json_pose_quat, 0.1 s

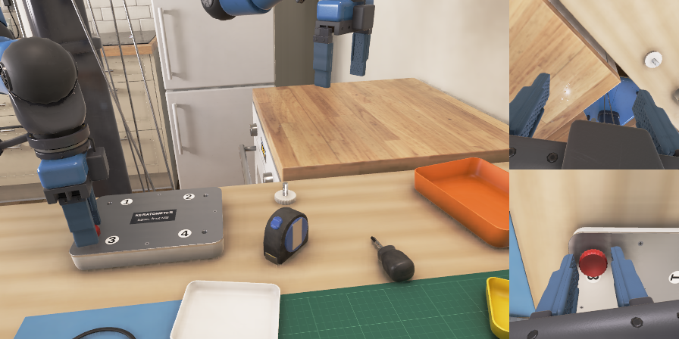R 494 -209 58, 0 0 -100, -90 43 0, 37. L 589 246 205, 0 0 -100, 0 -100 0, 94. Base. Camera 983 -314 371, -67 58 -47, 67 74 -4
{"right": {"position": [0.494, -0.209, 0.058], "rotation": [0.001, 0.532, -0.847, 0.000], "gripper": 0.037}, "left": {"position": [0.589, 0.246, 0.205], "rotation": [0.000, -1.000, 0.000, 0.000], "gripper": 0.094}, "base": [0.000, 0.000, 0.000]}

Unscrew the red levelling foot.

{"right": {"position": [0.495, -0.209, 0.058], "rotation": [0.001, 0.324, -0.946, 0.000]}}
